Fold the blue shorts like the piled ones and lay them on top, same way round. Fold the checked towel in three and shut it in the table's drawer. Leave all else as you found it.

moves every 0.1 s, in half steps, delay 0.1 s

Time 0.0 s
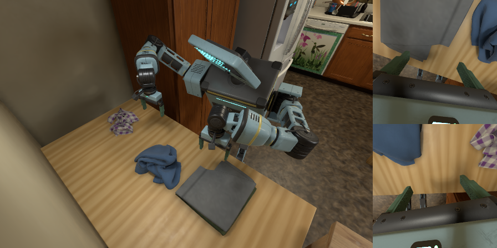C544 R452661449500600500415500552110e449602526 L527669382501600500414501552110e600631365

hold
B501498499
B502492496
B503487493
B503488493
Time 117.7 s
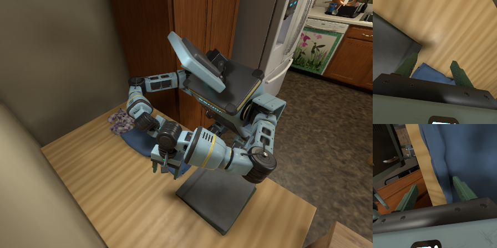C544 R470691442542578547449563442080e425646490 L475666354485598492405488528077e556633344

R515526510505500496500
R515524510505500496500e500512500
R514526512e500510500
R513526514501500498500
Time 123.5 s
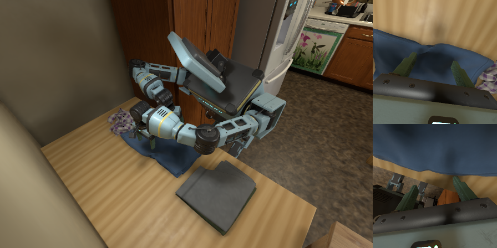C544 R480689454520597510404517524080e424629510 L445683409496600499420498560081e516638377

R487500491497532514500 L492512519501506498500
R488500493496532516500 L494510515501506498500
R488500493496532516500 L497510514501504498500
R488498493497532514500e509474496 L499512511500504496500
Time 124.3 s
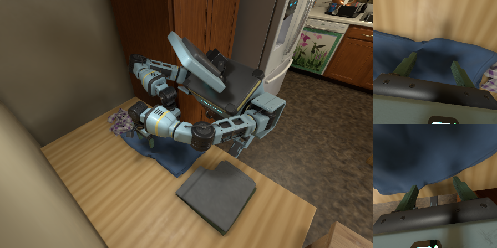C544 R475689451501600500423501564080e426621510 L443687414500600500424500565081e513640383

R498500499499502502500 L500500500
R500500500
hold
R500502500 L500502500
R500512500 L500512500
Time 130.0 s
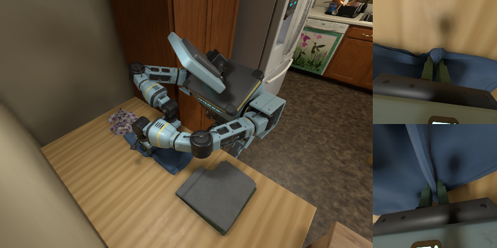C544 R474710451499600500425500566012e424632504 L442710415500600500425499566010e512653383

hold
hold
hold
R501496498 L500492496500500500500
R499480497 L498476495503500504500
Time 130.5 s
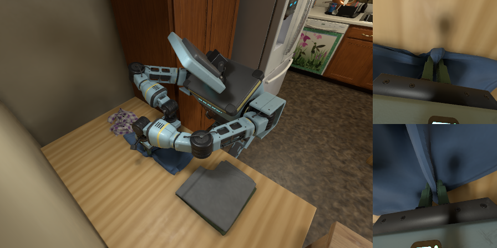C544 R474710451499600500425500566012e424632504 L442710415499600500425499566009e512653383

R496460495502500501505 L495456493505498507497
R495444493 L494442494506500510500
R493440492504500502505 L492436494506500510500
R492440494e512462504 L490436493508500511500
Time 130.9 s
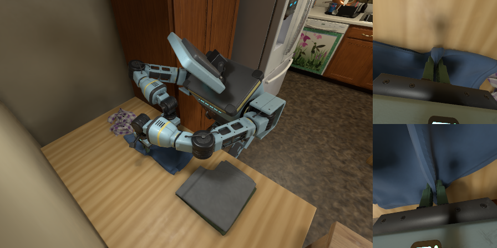C544 R474702450499600501425499566010e425628505 L441702414494600503425494566008e514649380

R491440491504498502505e512458504 L490440493508500511500
R489442490503500504500 L490440493506500510500
R489442490 L489440492508500511500
R489442490504500502500 L487440491509502514500
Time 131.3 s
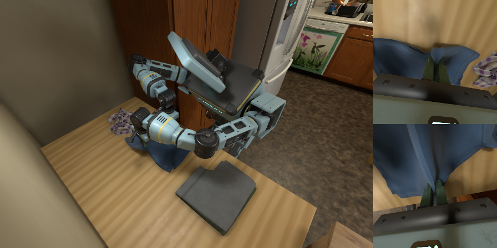C544 R472688448497600503425496566008e427620506 L439688412486599508426484565007e516643377

R489442487504502502500 L485442490508504515500
R489442487503504504500e507484495 L484442492509506516500
R486444488503504504500e504494493 L482442491511506517500
R482444486504504502500e506490492 L481442488511506517500
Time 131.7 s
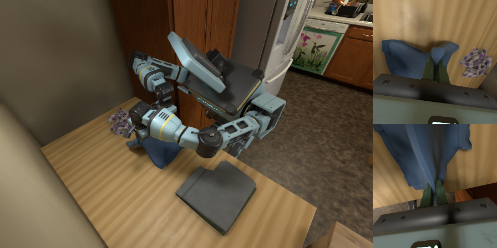C544 R469675445496600504426494567008e429615507 L436675410476596515430472566007e518639374

R482444483504506502500 L479444489509506516500
R482444483504506505500 L477442488509506516500
R482444483504504505500 L477442488511506517500
R479444480503504504500 L476444485511506517500
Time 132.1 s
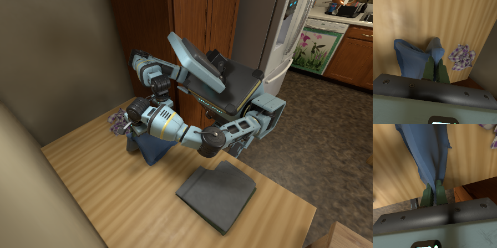C544 R465663442494600507428491569008e431612505 L431662407465591524438459566007e520636372

R479446480503504504500 L474446484509506518500
R478448482503504504500 L473448486509504518500
R481456485501504503500 L479456489509504514500
R486470488501504503500 L486468493506504510500
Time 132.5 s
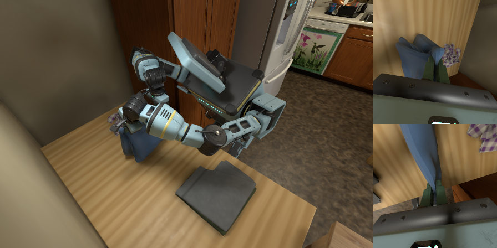C544 R461651438492599510431488571008e433607502 L426650404455584532446446565007e520633372

R492484494 L492484498503502506500
hold
hold
hold
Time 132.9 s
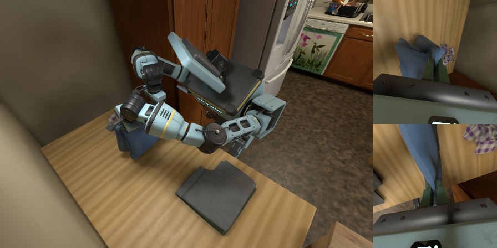C544 R459647436491599510432487572008e435606501 L424646403452581535450442565007e520632373

hold
hold
hold
hold
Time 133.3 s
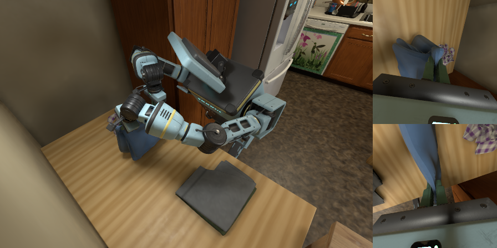C544 R459647436491599510432487572008e435606501 L424646403452581535450442565007e520632373

hold
hold
hold
hold
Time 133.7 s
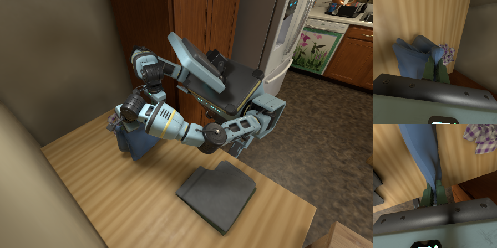C544 R459647436491599510432487572008e435606501 L424646403452581535450442565007e520632373

hold
hold
hold
hold
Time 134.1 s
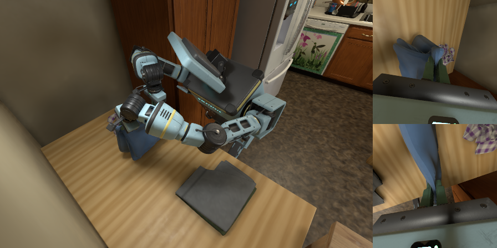C544 R459647436491599510432487572008e435606501 L424646403452581535450442565007e520632373

hold
hold
hold
hold
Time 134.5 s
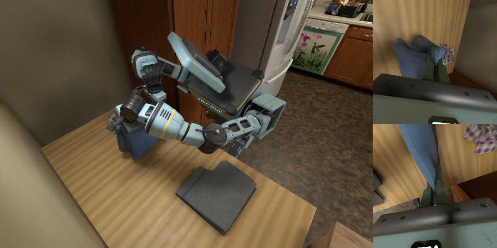C544 R459647436491599510432487572008e435606501 L424646403452581535450442565007e520632373

hold
hold
hold
hold
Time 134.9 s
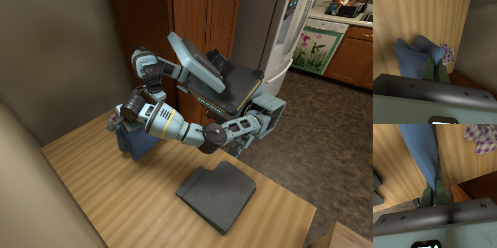C544 R459647436491599510432487572008e435606501 L424646403452581535450442565007e520632373

hold
hold
hold
hold
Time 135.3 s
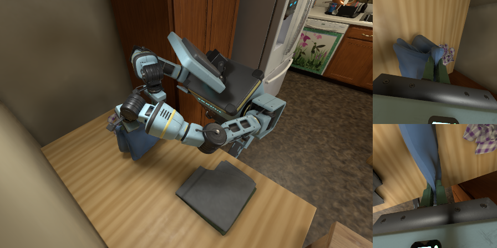C544 R459647436491599510432487572008e435606501 L424646403452581535450442565007e520632373

hold
hold
hold
hold
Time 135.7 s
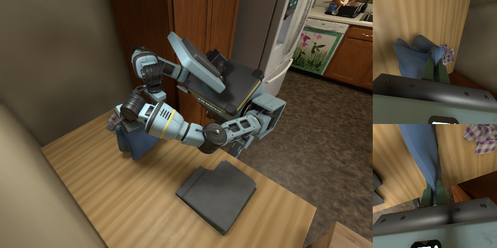C544 R459647436491599510432487572008e435606501 L424646403452581535450442565007e520632373

hold
hold
hold
hold
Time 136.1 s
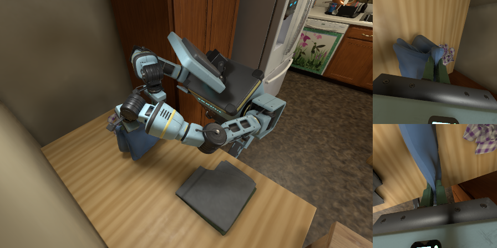C544 R459647436491599510432487572008e435606501 L424646403452581535450442565007e520632373

hold
hold
hold
hold
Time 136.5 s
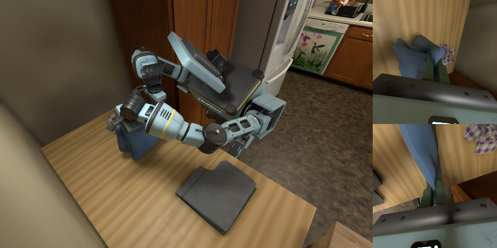C544 R459647436491599510432487572008e435606501 L424646403452581535450442565007e520632373

hold
hold
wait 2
B499504501
B497509502
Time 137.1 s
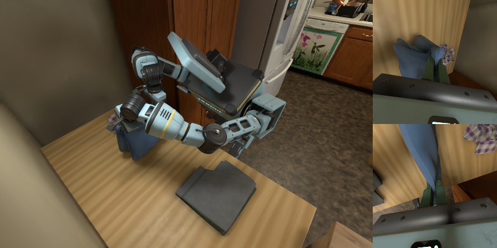C544 R459647436491599510432487572008e435606501 L424646403452581535450442565007e520632373

B495514503
B494519505
B493523506
B491526506
